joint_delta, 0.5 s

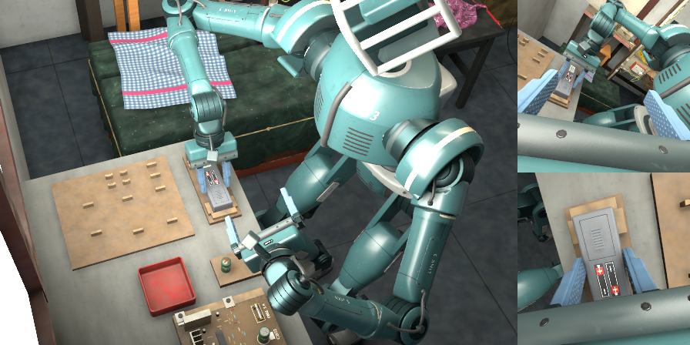R joints 71 60 -84 132 -103 70 -3, 343 -143 34, 8 31 -95, 97 -26 0, 48. L joints 43 30 -21 101 -57 90 -26, 393 78 247, -35 -92 -20, -88 25 40, 110. Torso joints 292. Base. Camera 886 637 1358, -39 -45 -80, -81 58 7

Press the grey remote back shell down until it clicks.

R500501500498504503497496 B500500500
